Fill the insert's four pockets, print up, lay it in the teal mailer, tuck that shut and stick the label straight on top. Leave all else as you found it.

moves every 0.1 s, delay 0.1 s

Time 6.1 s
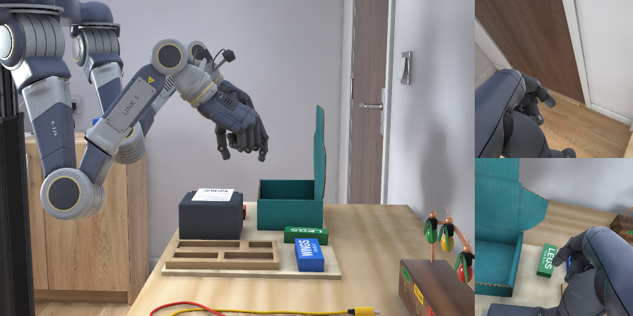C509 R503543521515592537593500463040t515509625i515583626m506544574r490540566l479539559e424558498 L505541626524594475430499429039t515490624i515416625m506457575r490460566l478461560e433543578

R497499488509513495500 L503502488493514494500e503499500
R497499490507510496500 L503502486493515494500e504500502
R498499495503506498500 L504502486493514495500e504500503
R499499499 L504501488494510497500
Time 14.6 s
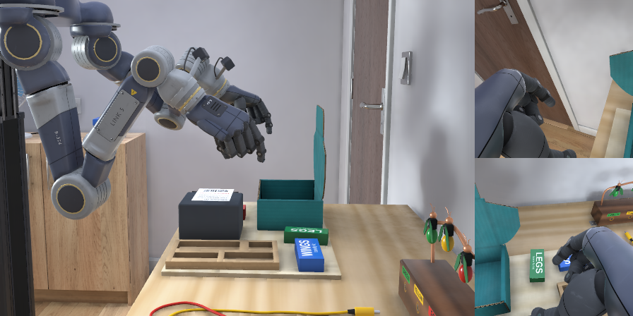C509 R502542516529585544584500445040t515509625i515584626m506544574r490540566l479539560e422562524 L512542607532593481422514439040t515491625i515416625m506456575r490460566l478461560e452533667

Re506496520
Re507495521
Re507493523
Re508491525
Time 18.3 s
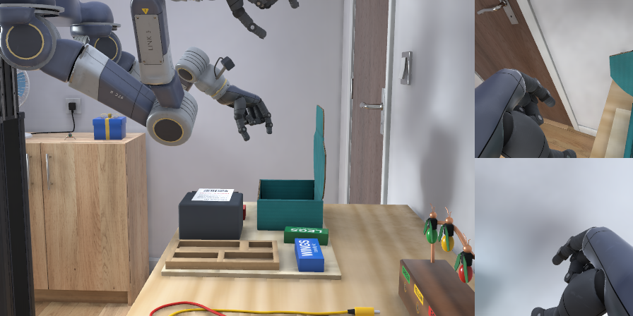C509 R516476503569570518572432487040t515509625i515584626m506544574r490540566l479539560e466525533 L513542607532593481422514439040t515491625i515416625m506456575r490460566l478461560e452533667

R490471497475495496500e506491448
R491479498474496500500e501490446
R492487498474497502500e496490446
R493493498477497504500e491490446
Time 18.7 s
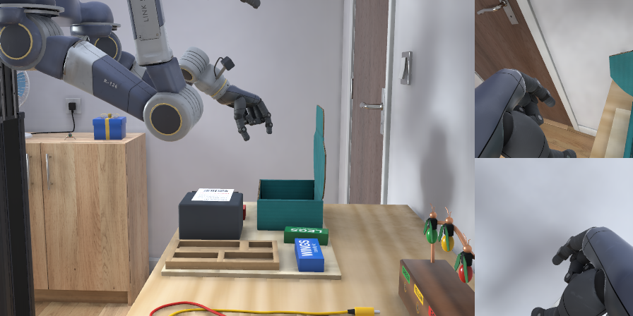C509 R512465500570571491570433523040t515509625i515584626m506544574r490540566l479539560e469520504 L512542607532593481422514439040t515491625i515416625m506456575r490460566l478461560e452533667

R496496499482498505500e487488447
R501498502490499505500e483488450
R505500506499500504500e479488452
R507503508506501504500e476487455
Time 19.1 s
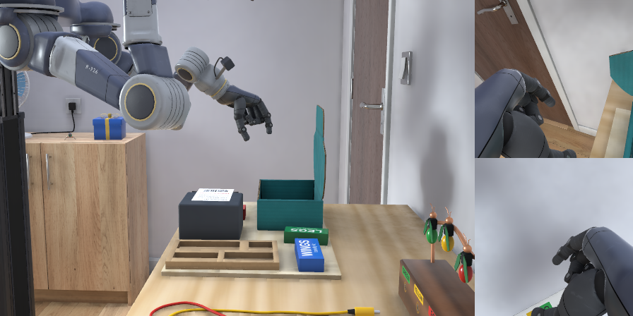C509 R512464500565573479574444536040t515509625i515584626m506544574r490540566l479539560e464515487 L512542607532593481422514439040t515491625i515416625m506456575r490460566l478461560e452533667

R509508509511502505500e473486458
R510515507514503507500e470486461
R509522503516504509500e468487465
R507527498517505510500e467488469
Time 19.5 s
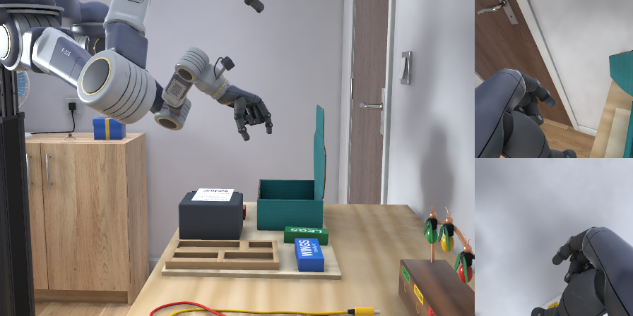C509 R516470504556582489582447523040t515509625i515584626m506544574r490540566l479539560e452508467 L512542607532593481422514439040t515491625i515416625m506456575r490460566l478461560e452533667

R506530494518507511500e467488473
R504532490519509512500e466487476
R501533487519511512500e466487479
R499533484519513511500e468489483
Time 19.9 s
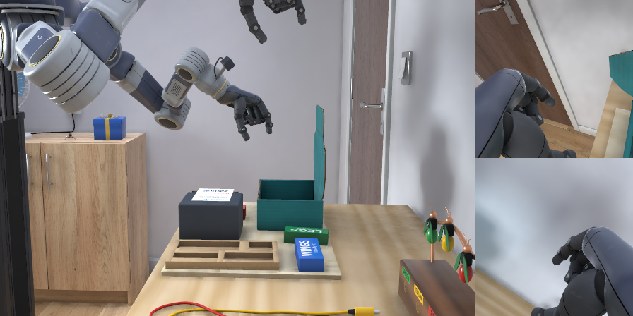C509 R518485501540592506592460499040t515509625i515584626m506544574r490540566l479539560e437502455 L513542607532593482422514439040t515491625i515416625m506456575r490460566l478461560e452533667

R497531482518513511500e470489486
R496529481517513510500e474489490
R495527482515513509500e475491491
R494524482513513508500e478492493
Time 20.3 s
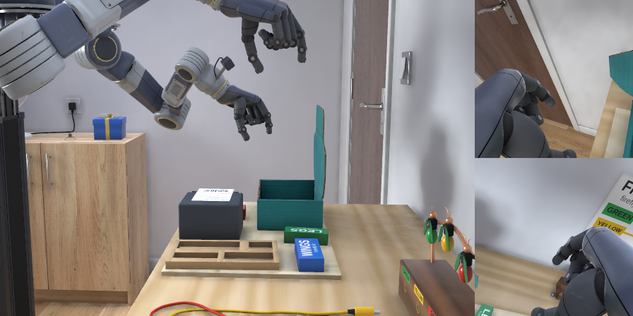C509 R517499493527593525594480472040t515509625i515584626m506544574r490540566l479539560e424497448 L512542607532593482422514439040t515491625i515416625m506457575r490460566l478461560e452533667

R493520483512512506500e482492496
R494516486510510505500e483493496
R494513489508508504500e488493498
R495510491506506503500e492495499
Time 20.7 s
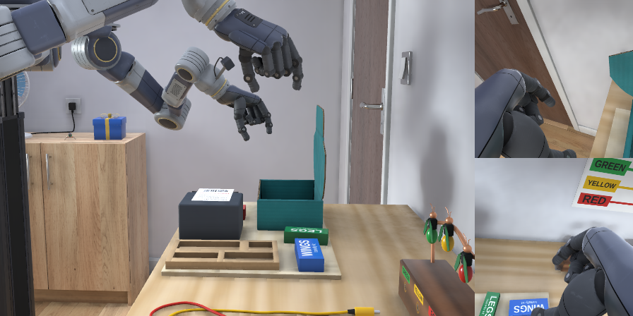C509 R514509486524590537588496453040t515509625i515584626m506544574r490540566l479539560e413493445 L512542607532593482422514439040t515491625i515416625m506456575r490460566l478461560e452533667

R496506495504504502500e494497499
R498502498502502501500
hold
hold
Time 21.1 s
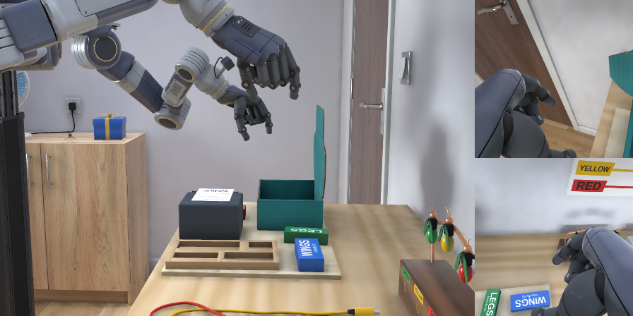C509 R514511484523589540586500449040t515509625i515584626m506544574r490540566l479539560e411492445 L512542607532593482422514439040t515491625i515416625m506456575r490460566l478461560e452533667

hold
R502507505497495501500
R505514509494490503500t500508499i500492499m500500499r500500499l500500499
R507517511492487504500t500503500i500498500m500499500r499500500l501500500
R506518512491486504500t500508499i500492499m500500499r500500499
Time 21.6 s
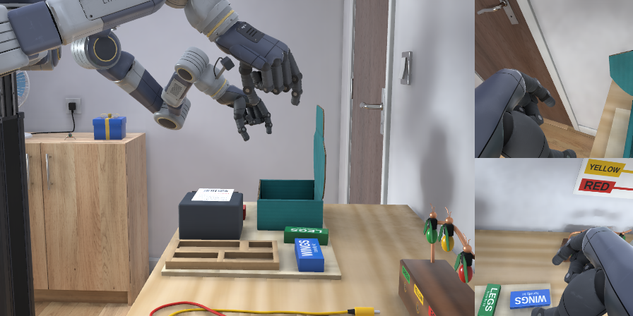C509 R515515486517592537591500458034t515513624i515580625m506544574r490540566l479539559e416493446 L512542607532593482422514439040t515491625i515416625m506456575r490460566l478461560e452533667

R506517512491485503500t500499500i500501500m500500501r500500501
R505516511491485502500t500499500r500500501
R505515510491485502500r499500500e513499503
R505514510491485501500r500500499e512498503
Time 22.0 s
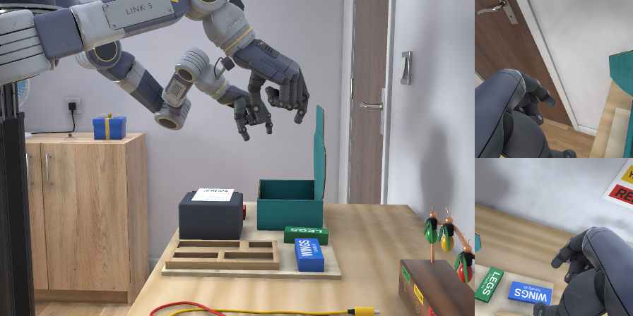C509 R517522490506596527597500478032t515514624i515579625m506543575r490540567l479539560e420494447 L513542607532593482422514439040t515491625i515416625m506456575r490460566l478461560e452533667

R505513510491486500500
R504514510491486501500
R504513509490485500500
R503513509490485499500
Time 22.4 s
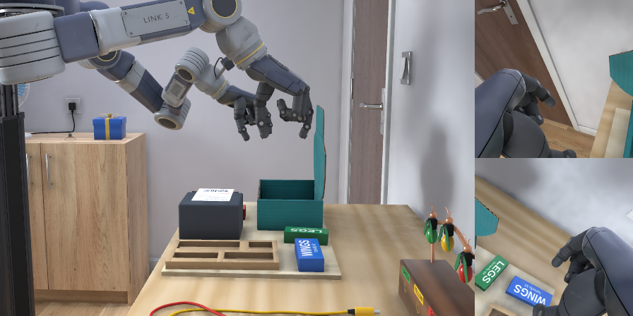C509 R520529494499599514600501500034t515514624i515580625m506543575r490540566l479539560e426494449 L512542607532593482422514439040t515491625i515416625m506456575r490460566l478461560e452533667

R503512509491485498500
R503513509491485498500
R503513509491485498500e508501503
R503512509491485497500
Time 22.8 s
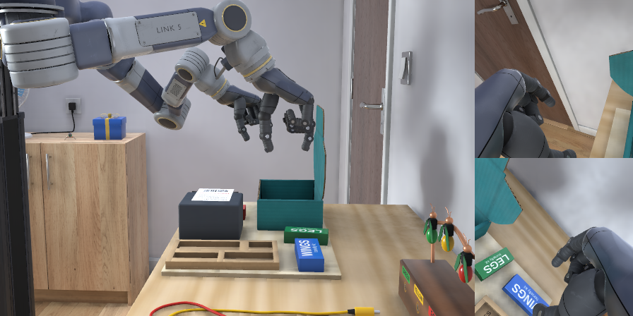C509 R522535497500600499597500524034t515513624i515580625m506543575r490540566l479539560e430496450 L512542607532593482422514439040t515491625i515416625m506456575r490460566l478461560e452533667

R502512509491485497500
R502513510492485496500
R502513509492486495500
R502513509492486495500
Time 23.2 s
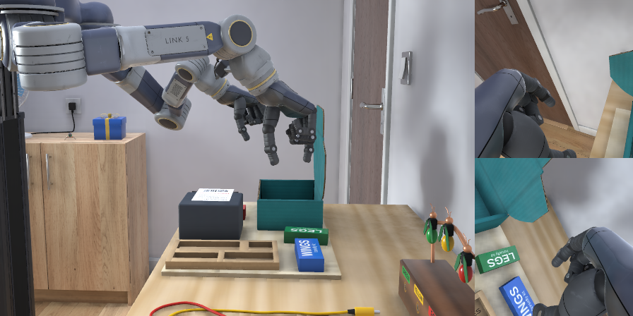C509 R524541501506599486589501546034t515513624i515580625m506543575r490540566l479539560e433497451 L513542607532593482422514439040t515491625i515416625m506456575r490460566l478461560e452533667

R502513508492485495500e503504502
R502513508493485494500
R502513508493485494500
R502514508493485494500
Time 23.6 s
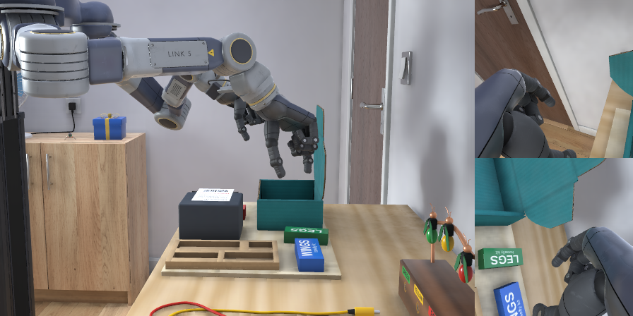C509 R526548504520595477574500567034t515513624i515580625m506543575r490540566l479539560e434501453 L512542607532593482422514439040t515491625i515416625m506457575r490460566l478461560e452533667

R502514508494485493500
R502514508495485492500
R501515508495485492500
R502516508495485492500e499509502
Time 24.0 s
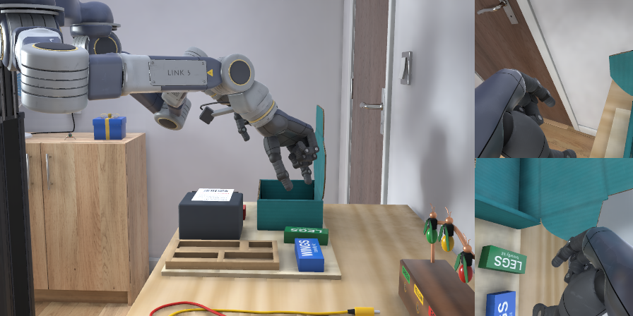C509 R527554507534591475559500581034t515513624i515580625m506543575r490540566l479539560e433505453 L512542607532593482422514439040t515491625i515416625m506456575r490460566l478461560e452533667

R503517508495485492500
R503517509496485492500
R503519510497485492500
R503520509497486491500
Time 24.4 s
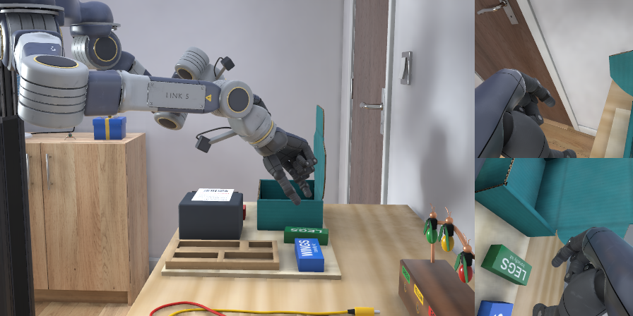C509 R530562512552583479536500593034t515513624i515580625m506543575r490540566l479539560e432512454 L512542607532593482422514439040t515491625i515416625m506456575r490460566l478461560e452533667

R503521508498489493500
R502519506498492495500e501514506
R501511504e502507504
R500503502500499499500e502502502
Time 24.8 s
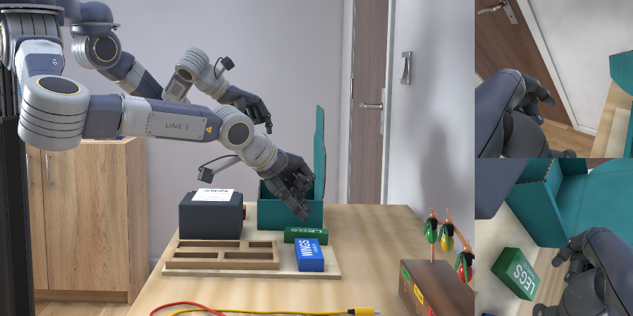C509 R532570515562577485523501597034t515513624i515580625m506543575r490540566l479539560e431517456 L512542607532593482422514439040t515491625i515416625m506456575r490460566l478461560e452533667

hold
R498499500
R499500500t500501500
R499507500500499500500t500505500i500495500m500500499l500500499
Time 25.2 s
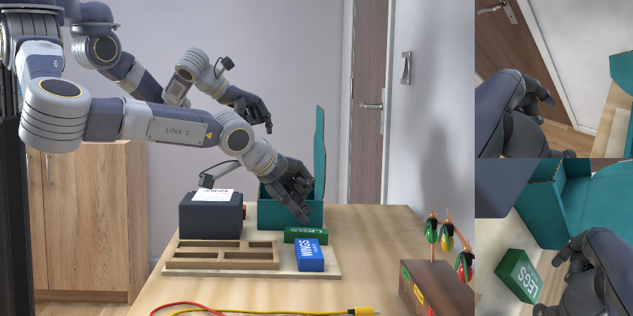C509 R532571515563577486522500598034t515514624i515580625m506543575r490540566l479539560e431518457 L512542607532593482422514439040t515491625i515416625m506456575r490460566l478461560e452533667

R499514501t500502500i500498500l499500500
R499517501t500505500i500496500
R499516500t500499500i500501500l500500501
R499509500l501500500
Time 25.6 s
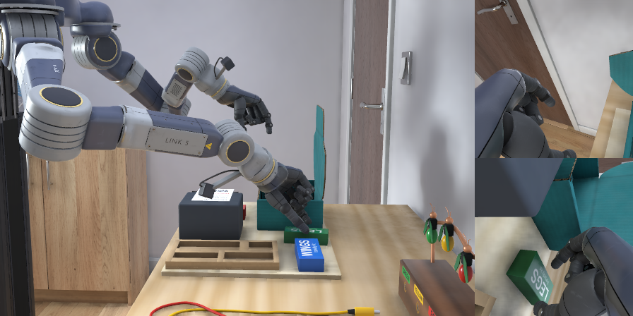C509 R532578515563577486521500598028t515518624i515577625m506543574r490540566l478539559e431523459 L512542607532593482422514439040t515491625i515416625m506456575r490460566l478461560e452533667

R499502500
hold
Rt500504500i500496500
Rt500505500i500490500
Rt500505500i500495500
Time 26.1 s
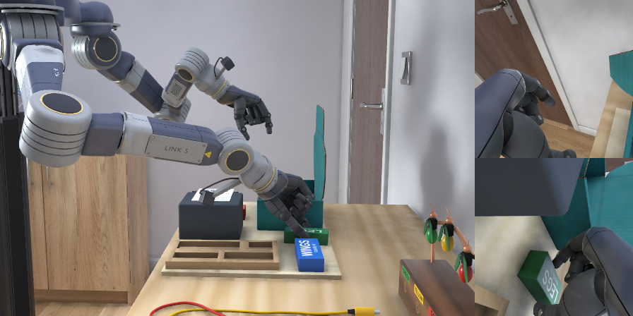C509 R532579515563577486521500598029t515516624i515577625m506543574r490540566l479539559e431523459 L512542607532593482422514439040t515491625i515416625m506456575r490460566l478461560e452533667

Rt500504500i500495500
Rt500504500i500497500
Rt500504500
Rt500503499i500497499
Rt500509498i501490498m500500498r500500498l500500498
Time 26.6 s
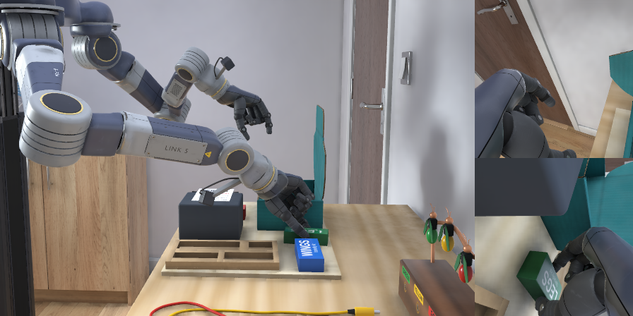C509 R532579515563577486521500598020t515522625i515571626m506543574r490540566l479539559e431523459 L512542607532593482422514439040t515491625i515416625m506456575r490460566l478461560e452533667

Rt501515496i502484496m500500497r500500497
Rt501516496i502484496m500500497r500500497l501500497
Rt501517496i502483495m500500497r500500497
Rm500500497r500500497l501500498
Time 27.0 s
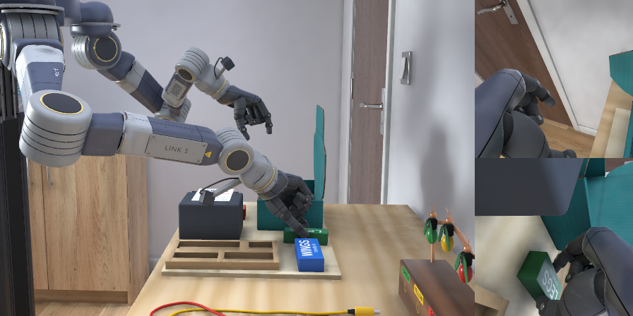C509 R532579515563577486521500598018t515524624i515569625m506543571r490540563l479539557e431523459 L512542607532593482422514439040t515491625i515416625m506456575r490460566l478461560e452533667

Rm500500497r500500497l500500498
Ri502484496m500500497r500500497l500500498
hold
R498498500t501516496i502485496m500500497r500501498l500501498
R497489499500499500500
R494479496t501514497m500501498r499501498l500501498e497488492
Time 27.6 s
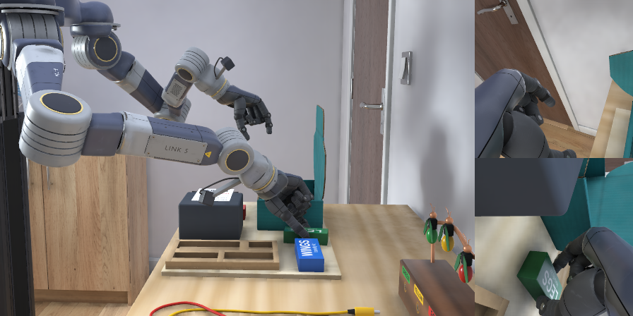C509 R532579515563577486521500598018t515523624i515569625m506543566r491540558l479540553e431523459 L512542607532593482422514439040t515491625i515416625m506456575r490460566l478461560e452533667

R485474486498497499500i502486496m500501498r499501499e485486487
R475474475497495498500i502486497l500501499e471489484
R468481467497495497500m500501499r500502499e461496486
R464492464496494498500e456502491
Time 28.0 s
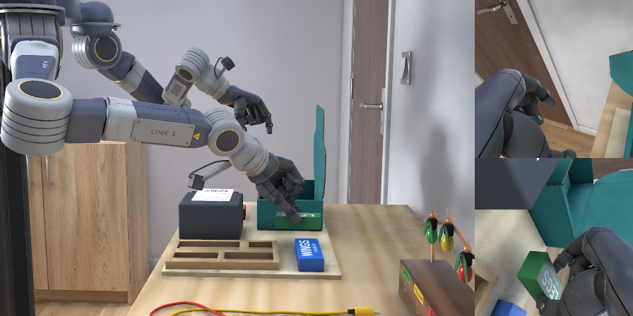C509 R526569509565575487516503599018t515523624i515569625m506544563r490541557l478541552e423518453 L513542607532593481422514439040t515491625i515416625m506456575r490460566l478461560e452533667

R463499463496493498500t501513498i502487497e455506496
R465502464497494498500t501512498i502488497e456508500
R469507468497495499500t501511498i502489497e463509503
R475511474497496499500t501510498i501490498e472509505
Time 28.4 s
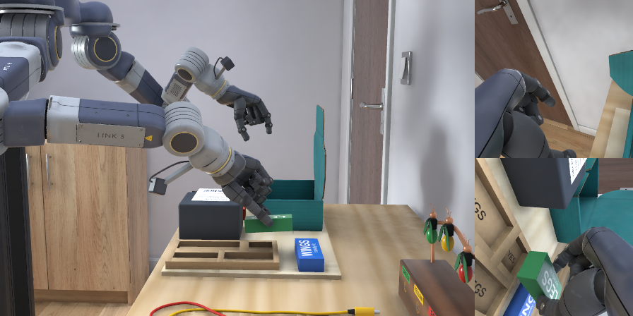C509 R510567492568572489508507599019t515523624i515569625m506545562r490543556l478541551e403520451 L512542607532593482422514439040t515491625i515416625m506456575r490460566l478461560e452533667

R484514485t501509498i501491498e484508505
R492513494e494506504
R497508498
hold
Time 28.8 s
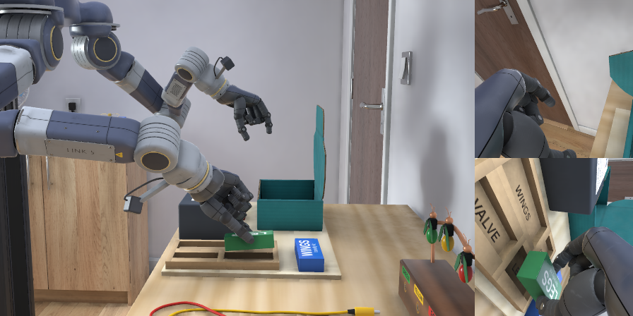C509 R503573485570571490504510599014t516527624i516565625m506545562r490543556l478541551e394524453 L512542607532593482422514439040t515491625i515416625m506456575r490460566l478461560e452533667

Rt500502500i500498500
Rt500500501i499500500m500499501r500500501
Rt500499500i500501500m500499503r500499502l501499502
R500498500t500498500m500499504r500499503l501499503
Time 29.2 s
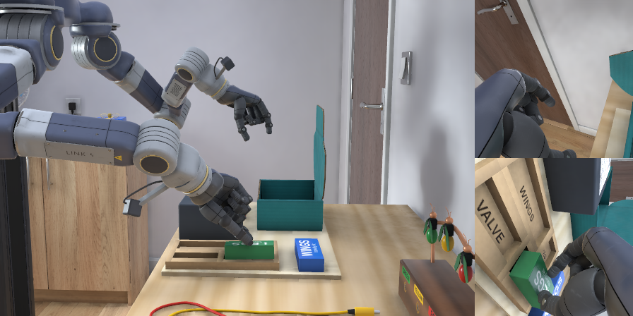C509 R503573484569571490504510599010t516529623i516563624m506545563r490543556l478541551e394524453 L512542607532593482422514439040t515491625i515416625m506456575r490460566l478461560e452533667

R500496500t500499500i500502501m500500502l500500501
Rt500496501i500505501m500500502r500499502l500500502
R499498501t499491501i499510501m500500502r500498503l501499504
Rt499488501i499512501m500500508r500498504l500499504
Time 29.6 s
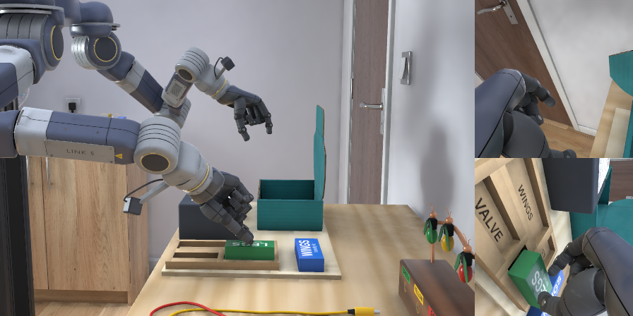C509 R503572484569571490504510599014t515526624i516567625m506544566r490541560l478541554e394523453 L512542607532593482422514439040t515491625i515416625m506456575r490460566l478461560e452533667

Rt500490500i500510500r500498503l500500503
Ri500505500m500500505r500500502l500500502
Rr500500502
hold
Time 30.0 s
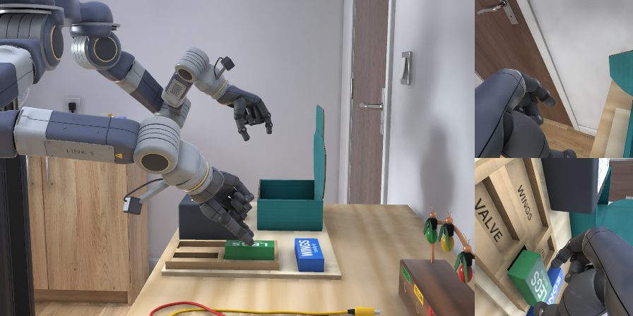C509 R503572484569571490504510599031t515516624i515578626m506544574r490539564l478540558e394523453 L512542607532593482422514439040t515491625i515416625m506456575r490460566l478461560e452533667

Rr500501502l500499501
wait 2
R500503499503500502500
R501506498506501504500
R501508498507501504500
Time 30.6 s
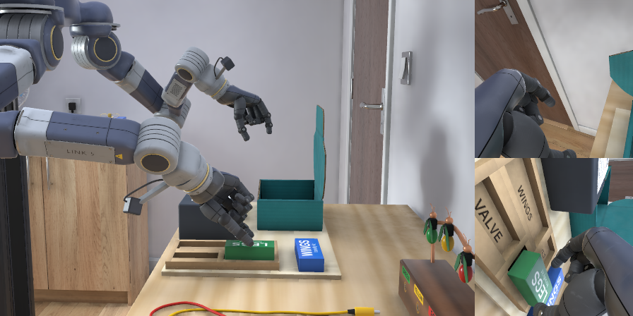C509 R503573484568572491504508600032t515515624i515579626m506544574r490540566l478539560e394524453 L512542607532593482422514439040t515491625i515416625m506456575r490460566l478461560e452533667

R501507498506501504500
R500504499504501503500
hold
hold
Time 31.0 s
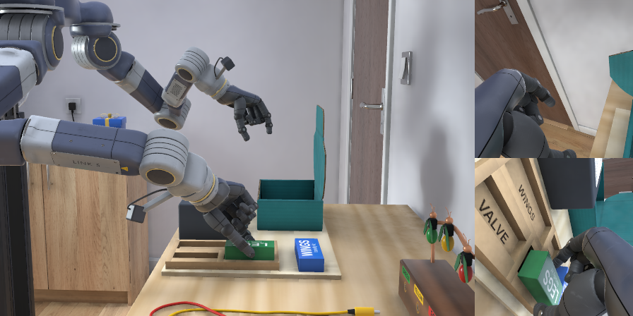C509 R504576483564577497506499600032t515515624i515579626m506544574r490540566l478539560e397526454 L513542607532593482422514439040t515491625i515416625m506456575r490460566l478461560e452533667

Rt500504500i500496500
Rt500507500i500492500
Rt500506500i500495499r500500499
Rt500502500i500497500r499500500
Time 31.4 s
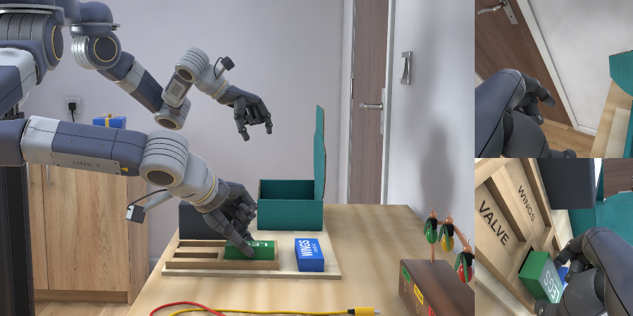C509 R504576483564577497506499600023t515520624i515573625m506544574r490540566l478539560e397526454 L512542607532593482422514439040t515491625i515416625m506456575r490460566l478461560e452533667

Rt500503500i500496500
R499499500t500503500
Rt500504500
Ri500495499r501500500
Rt500510498i501489497m500500497r501500498l501501498
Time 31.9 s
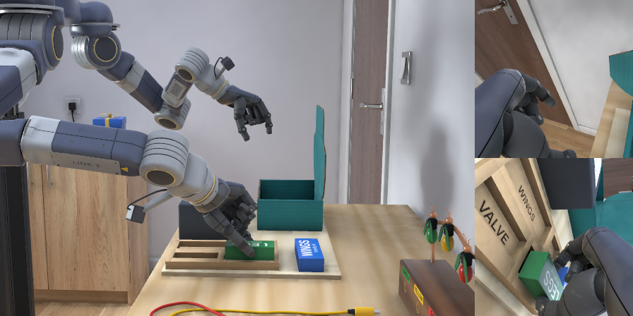C509 R504576483564577497506499600020t515522624i515571626m506544574r489540566l478539560e397526454 L512542607532593482422514439040t515491625i515416625m506456575r490460566l478461560e452533667

Rt501516496i502483495r500500497
Rm500500497r500500497l501501497
Rt501516496i502484496m500500497r500500497
Rm500500497r500500497l500500498
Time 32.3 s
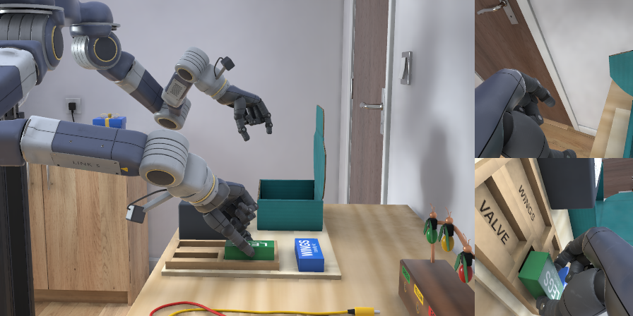C509 R504576483564577497506499600018t515523624i515569625m507544571r490540563l479540557e397526454 L512542607532593482422514439040t515491625i515416625m506456575r490460566l478461560e452533667

Rm500500497r500500497l500500498
hold
Rt501514497i502485497m500500497r500501497l500501498
R499496502498499499500m500500497l500501498
R499493503496499497500t501513497i502486497m500500497r500501497l500501498
R498494504494499495500t501511498i502488497m500501498l500501498
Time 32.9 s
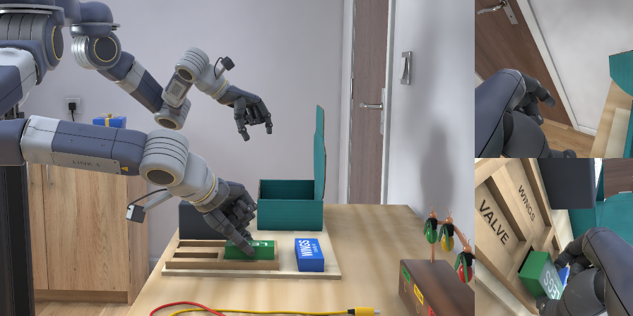C509 R504576483564576496505501600018t515523624i515569626m507544565r490541558l478541553e397526454 L512542607532593482422514439040t515491625i515416625m506456575r490460566l478461560e452533667

R497497505493499494500t501509498i502490497m500501498r500501498e493497499
R497499504495500496500t500508499i501492498
Rt500507499r499502500
Rt500510498i501490498
